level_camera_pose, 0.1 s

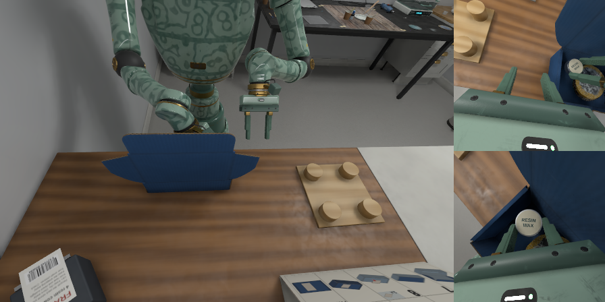R -9 516 349, 46 87 -21, -43 1 -90, 51. L 135 459 428, 6 76 -65, -100 0 -9, 50. Base. Camera 1395, 7 79 61, 100 -8 0
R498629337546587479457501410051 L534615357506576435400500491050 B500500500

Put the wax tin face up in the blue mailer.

R498640337546586478457500410043
